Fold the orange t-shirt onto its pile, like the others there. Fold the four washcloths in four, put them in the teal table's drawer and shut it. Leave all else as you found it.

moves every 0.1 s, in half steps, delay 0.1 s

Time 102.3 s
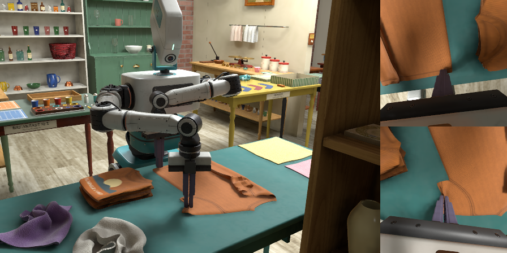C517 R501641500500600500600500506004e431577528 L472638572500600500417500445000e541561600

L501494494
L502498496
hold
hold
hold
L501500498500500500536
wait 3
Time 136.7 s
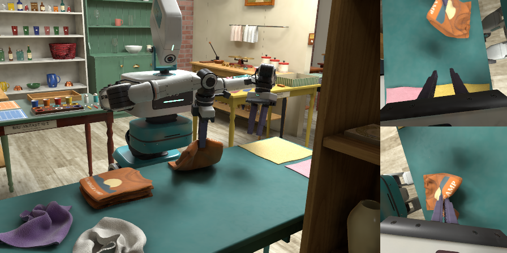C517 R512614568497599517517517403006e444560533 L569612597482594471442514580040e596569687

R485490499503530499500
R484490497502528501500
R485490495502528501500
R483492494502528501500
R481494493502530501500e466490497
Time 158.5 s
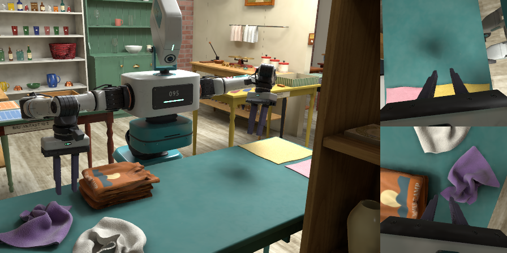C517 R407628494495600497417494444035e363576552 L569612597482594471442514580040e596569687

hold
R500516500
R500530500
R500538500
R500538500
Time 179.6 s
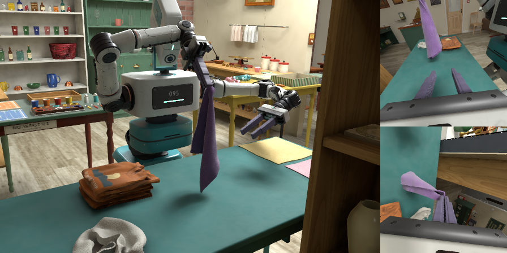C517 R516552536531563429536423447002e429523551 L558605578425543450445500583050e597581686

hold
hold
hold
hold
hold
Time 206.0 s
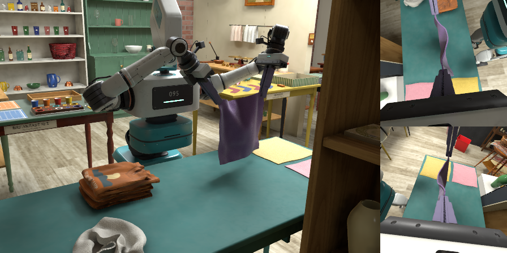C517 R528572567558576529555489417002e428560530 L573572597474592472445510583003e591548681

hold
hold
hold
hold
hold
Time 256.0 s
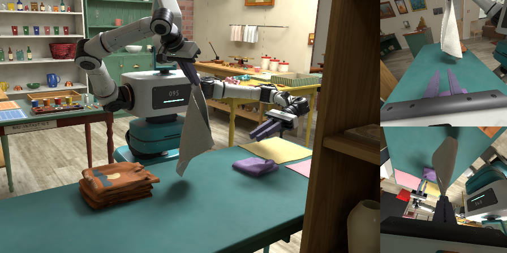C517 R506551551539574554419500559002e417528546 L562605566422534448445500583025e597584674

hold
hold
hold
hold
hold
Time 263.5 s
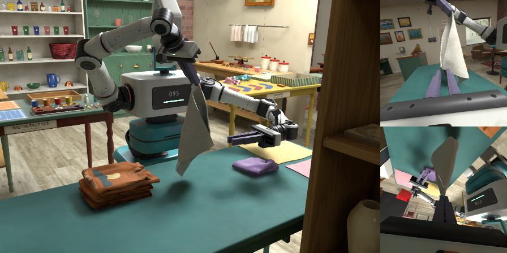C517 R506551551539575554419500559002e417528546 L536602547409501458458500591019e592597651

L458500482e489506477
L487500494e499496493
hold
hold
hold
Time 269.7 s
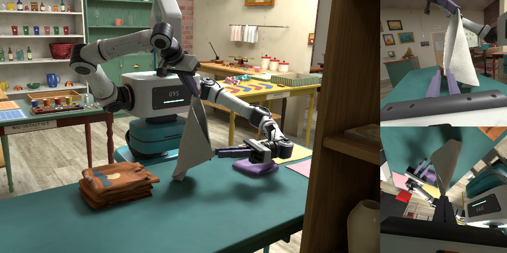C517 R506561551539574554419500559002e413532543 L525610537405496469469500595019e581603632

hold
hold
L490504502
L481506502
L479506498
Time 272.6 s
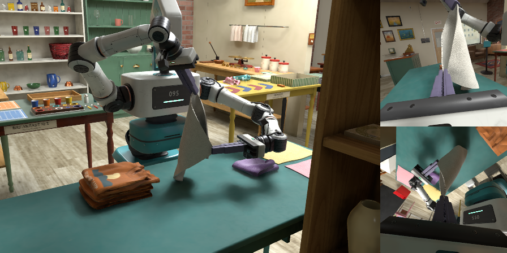C517 R505559550541579546413518546002e411530544 L520607538406502467467500594003e584599635

R494492495474480485500e484492510 L508480506502496492500
R495492496474480485500 L508480506502496492500
R494492495472478484500 L508480506504496493500
R495494493474478485500 L509478504504496493500
R495494493474480485500 L510478507503498490500
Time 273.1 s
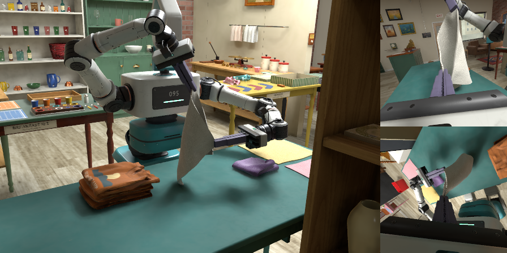C517 R504557549545583534411540521002e407529546 L523601539407510464464500593003e588593639

R494496495474480485500 L510478507503496490500
R494496495474480485500 L508478506504496493500
R495496493474478485500 L510478507504496493500
R494498495475476488500 L510478507503496490500
R494500495477476489500 L510478507503496488500
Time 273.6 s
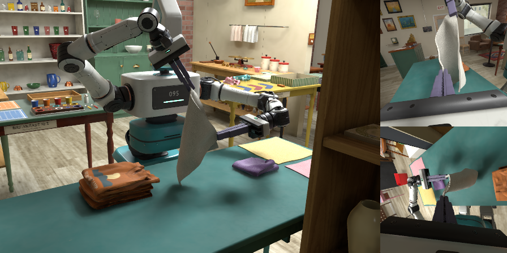C517 R502555547551583523416554492002e401531546 L525595541410518461461500592003e591586642

R493502496477474493500 L512476508506496487500
R489502495478472496500 L511474510507496486500
R489504495477472498500 L511474514508496484500
R487504494479472498500 L510474516508496484500e504448511
R487506494478472500500 L512472517508496484500
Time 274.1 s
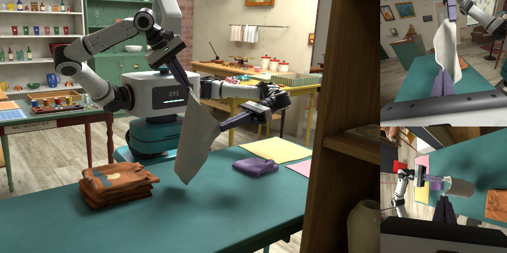C517 R500556545552584518426554460002e399533545 L528588544414532460457500590003e592576645

R487506494479470498500 L512470517508496484500
R487508494479470498500 L510472520508496484500
R487508494479472498500e494502504 L508472520508496484500
R489506495477472498500 L510472520508496484500
R490506493477472498500 L510474520508498484500
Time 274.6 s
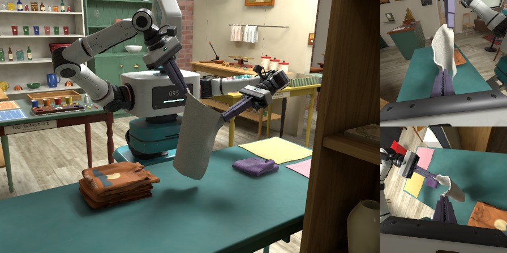C517 R496558544549586514442544432002e398534545 L531581549422547460454499589003e593564649

R488508492478470500500 L508478520508498484500
R488508492478470500500 L508482520508496484500
R490508493479472498500 L508484520508496484500
R492508494479470498500 L506488519508496484500
R491510496482468500500 L506492516507496481500
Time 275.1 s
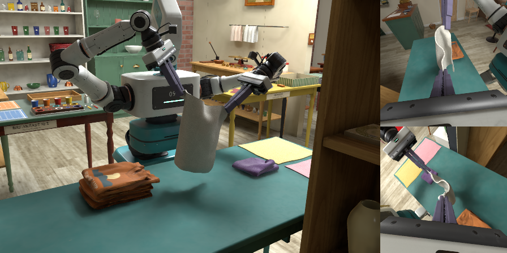C517 R493560542547588509464528411002e396537544 L533575555431561462451500587003e591555652

R491510496486468502500 L506492516508496479500
R491510496487468505500 L505492518508496479500
R491512496487466505500 L505494518507496481500e486462506
R493512496485466504500 L506494519507496481500
R492512498486466502500 L505494518508496479500
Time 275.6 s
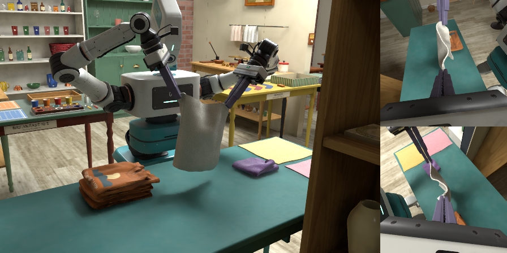C517 R491563540543590510493514401002e397539542 L534573559444575464448502586003e588545653

R492514498488466503500 L504496520508496479500
R491514496487466505500 L502496519508496479500
R493514496485466504500e504500500 L504496520507496481500
R493516496485468504500 L501496521507496481500
R493516496488468503500 L501498521508496479500
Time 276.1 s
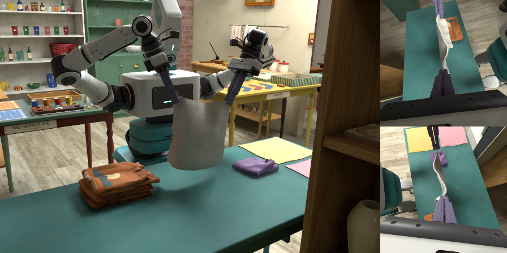C517 R489566539537592510525501403002e398540541 L535572564461586469446506584003e583537653

R494516495488466503500 L502498519506496478500
R494516495486466502500 L501500521508496479500
R493514496487468505500 L502500519507496481500
R495510497492480503500 L499500511503498488500
hold
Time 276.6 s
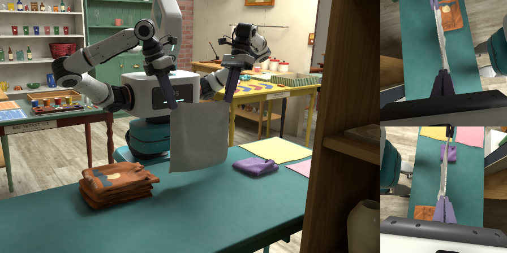C517 R487571538532594509553491416002e400542540 L535571570478594474445510583003e578531653

hold
hold
hold
hold
hold
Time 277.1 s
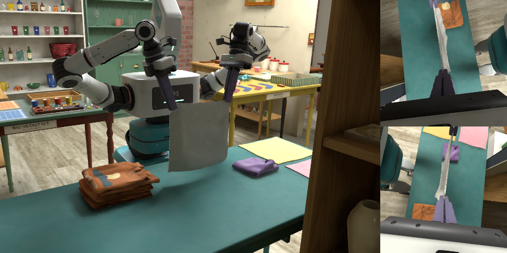C517 R487571538531595509555490417002e400542539 L535571570480595475445511583003e577530653

hold
hold
hold
hold
hold
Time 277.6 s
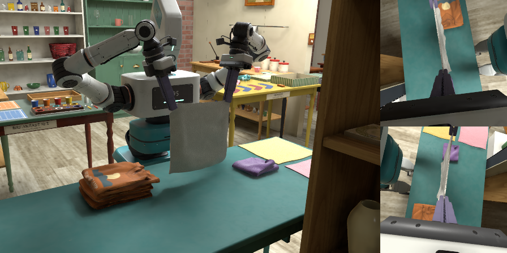C517 R487571538531595509555490417002e400542539 L535571570480595474445511583003e578530653

hold
hold
hold
hold
hold
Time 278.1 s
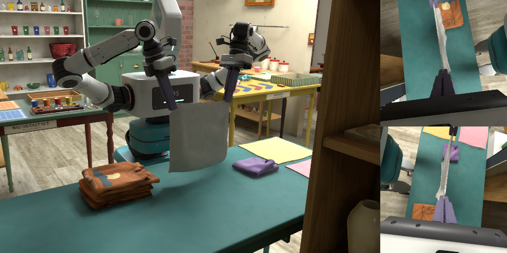C517 R487571538531595509555490417002e400542539 L535571570480595474445511583003e578530653

hold
hold
hold
hold
hold
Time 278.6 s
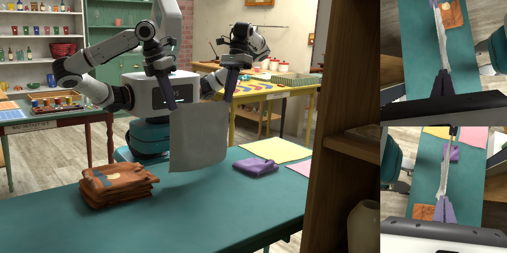C517 R487571538531595509555490417002e400542539 L535571570480595474445511583003e578530653

hold
hold
hold
hold
hold
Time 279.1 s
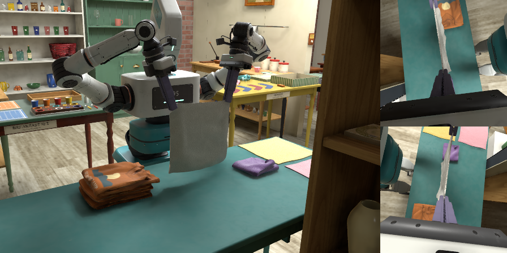C517 R487571538531595509555490417002e400542539 L535571570480595474445511583003e578530653

R497520505502498496500 L498520504496500507500
R498540508504498495500 L495540506494502513500
R504546497 L500546496495502511500e524524514
R511542483504500500500 L511542483500500504500
R519538469505500503500 L519538469505500503500
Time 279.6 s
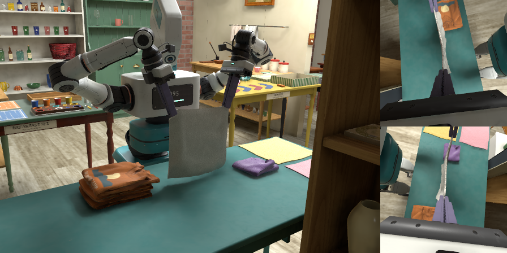C517 R487578539533594511556490417002e397546538 L535578570474592472445510583003e582534656

R524536460505500503500 L524534460505500503500
R526534460504500502500e527504491 L526534460504498502500
R524532460502500501500 L525534463502498501500
R522530464501500503500 L524532465501500503500
R522532464 L523530462501500503500
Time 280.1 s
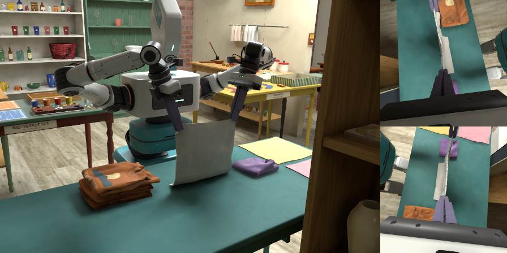C517 R493587529531594515556495417002e403549535 L541588561472593476445505583003e582539648

R525532463502500501500 L523530462502498501500
R523530462502500501500 L522530464
R524530465502500501500 L525530463502500501500
R524530465502500501500 L525530463
R523532462502500501500 L523532462502500501500e489514468
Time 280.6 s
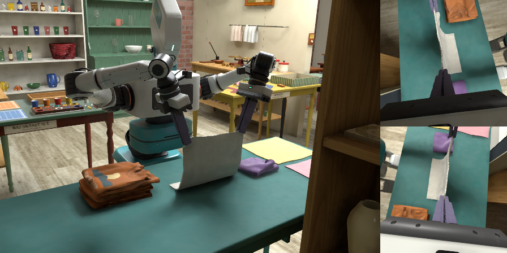C517 R500596519530594517556498417002e412552532 L548596551470593478445502583003e581545639

R523532462502500501500 L522532464502498501500
R522530464 L522530464
R524532465 L525532463
R524532465500500500500 L524532465500500500500
R522532464 L522532464
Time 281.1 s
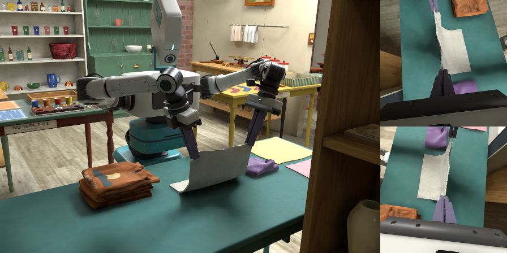C517 R506605509529594519556500417002e421556531 L554605541469593479445500583003e578550630

R522534464 L522532464
R522534464 L522534464
R524534465 L522534464
R520532468 L521532466
R512518479 L514518480
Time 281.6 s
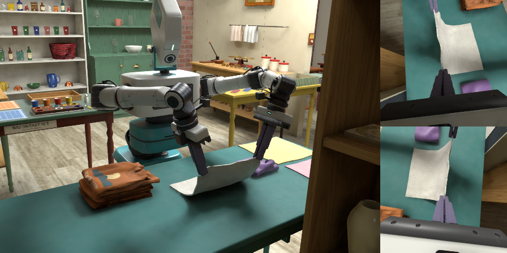C517 R513614500529594519556500417002e433561530 L561614532468593479445500583003e573558620

L505506494
hold
R499500502
hold
hold
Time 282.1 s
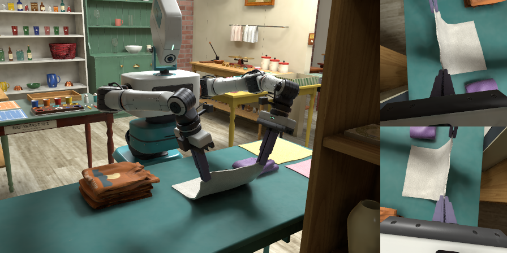C517 R514616497529594519555499417002e436562531 L562616529469593479445500583003e571560617

R492494512495500497500 L491494513494500495500
R482490527488500492500 L481490529488500492500
R476488535483498489500e408482497 L476488540485498490500
R477492538483498489500 L474492540483500489500
R477498538486500488500 L474498540482500491500e535472569
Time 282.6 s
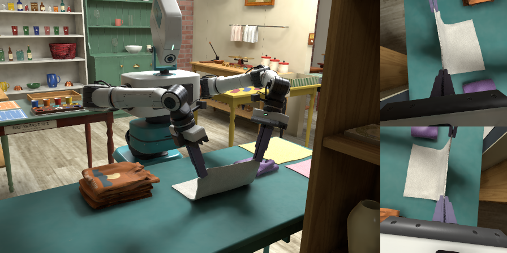C517 R511615502533594511555490417002e423560530 L559615534475593472444510583003e579555628

R477500538486498487500 L474502539484500492500e527476562
R476506535486498488500 L474506539484502492500e524484556
R478512536486498488500 L474512539484502492500e521488553
R478518536486498488500 L476518540482502491500e517490551
R476520535486498487500 L475520537482502491500e515492547
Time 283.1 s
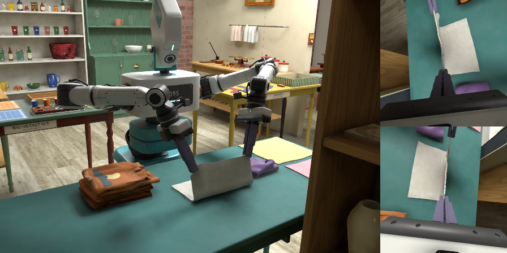C517 R505616512544590498553472420002e403560532 L552616545483589457446528580003e586549645

R479522534486500487500 L477524538484502492500e510492538
R479524534484500488500 L478524536484502492500
R479526534486498488500 L479524534484502492500
R480526532487498489500 L479528534484502492500
R481530531487498489500 L480530532484502492500
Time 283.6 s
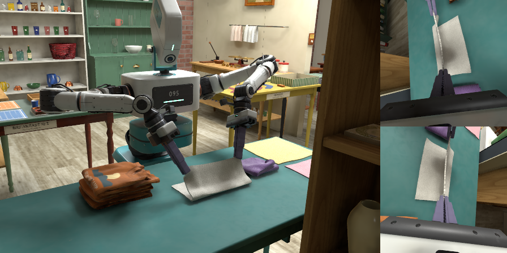C517 R499622521555583486550455426002e387566536 L546622555489581443451545574003e589547656

R481532531486498487500 L482532531485502495500
R482534527486498487500 L484534528485502495500
R483536525488498488500 L485536526484502492500
R485538522486496487500 L486538524481502493500
R487538518486496487500 L488536521478504494500
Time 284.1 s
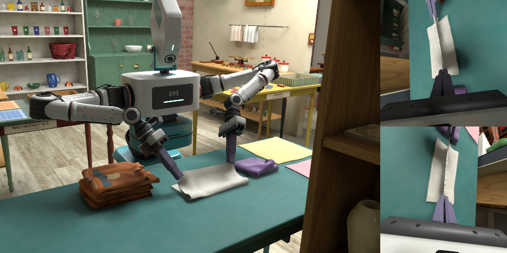C517 R494631529564573478545441433002e376573542 L540631563493573432456559568003e593556660

R491526513491496491500 L492524512485504495500
R497510505495498496500
hold
L500500500
R499500497500500500510 L500500500500500500510
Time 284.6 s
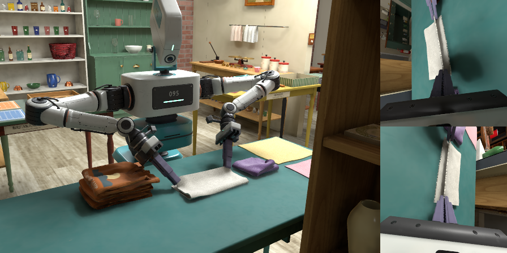C517 R492636532570567475542433438002e371577545 L539636566494566425459567562003e596566662

R499498497500500500508 L500498500500500500508
L500498500
R497496501 L501496503500500500500
R494496504504500502500 L499496506504500502500
R486490506508500506500 L501490516508500506500
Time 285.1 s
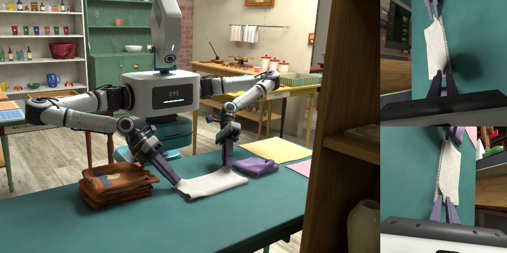C517 R491636532570567475542433438010e370577546 L539636566494566425459567562013e596565663

R478480509512502508500 L501482525512500508500
R475466510517504511500 L502468528517496511500
R476456508521506512500 L502460523522490511500
R485468504518506509500 L502470514516492508500
R495488502 L499488506
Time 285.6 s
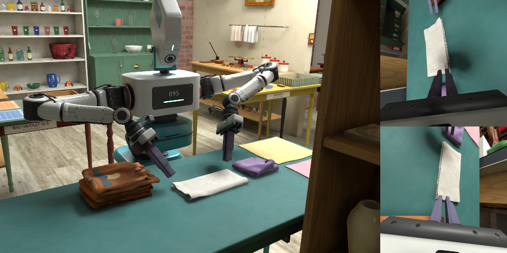C517 R486629534563575482545445429010e368575548 L539629572490574434451555568011e594556668

hold
R500500500 L500500500502500501500
hold
hold
R505490498507512504529 L513490509504498502525
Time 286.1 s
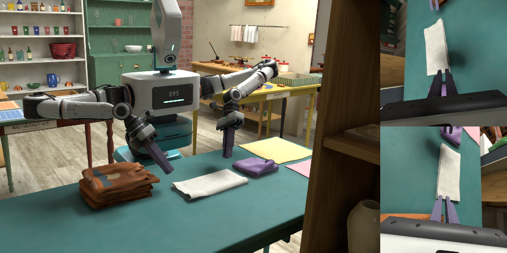C517 R485627534562577484545449427010e368574548 L539628572490576436449551570011e594554669

R512478499516526508500e533470474 L526478519507496504500e497486538
R517474502519530507500 L533474523507494504500e497486547
R519476503519530507500 L531474522509494504500
R521478502521530508500 L531476522509496504500
R525480503521530508500 L531476524509496504500
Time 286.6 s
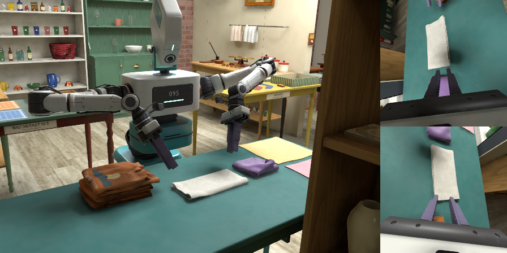C517 R488622534554582482530461413039e377568542 L545622577490579440445546570032e593552678

R528484507519530507500 L531478524509496504500
R528486507519528507500 L531480522509496504500
R530490506519528507500 L531484522509496504500
R534494508518530509500 L533484523509496504500
R535500510515532510500 L531484524509498504500
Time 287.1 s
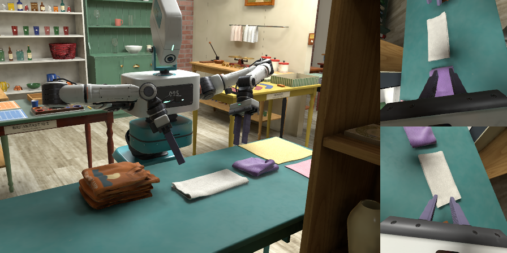C517 R496618536543589485507480402039e392560535 L553617584488583446441537571036e593555688

R538502510510532512500e577464489 L531484522508498502500
R543502512510532512500e586462493 L531486522508500502500
R549500513510532512500 L531488522508502502500
R552502517508532511500 L532488520509502500500
R555502520508532511500 L531488522509500500500
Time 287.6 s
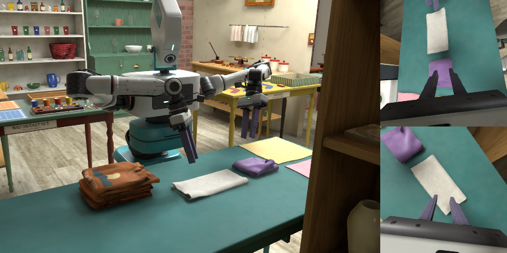C517 R507618539528595485478491403039e415551532 L562612590485587452440530574036e592558694

R558502522510532512500 L533488523508500502500
R560500523509532513500 L535490524508500502500e496500513
R560500523507532512500 L535490524508500502500
R559502525508532511500 L535490524509500500500
R557502524510532512500 L539492526509502500500
